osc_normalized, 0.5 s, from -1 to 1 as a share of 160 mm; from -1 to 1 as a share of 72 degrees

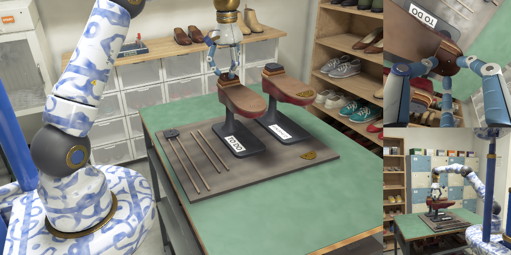R 545 252 223, 0 1 -100, 0 100 1, 37, tips 0 -26 147, 23 13 147, -23 13 147. Base. Camera 153 -591 566, 26 83 -50, 94 -34 -7

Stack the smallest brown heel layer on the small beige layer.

[0.003, 0.003, -0.004, 0.000, 0.000, 0.000, 0.26, 0.000, -0.120, 0.015, 0.124, 0.074, 0.027, -0.122, 0.073, 0.027, 0.000, 0.000, 0.000]
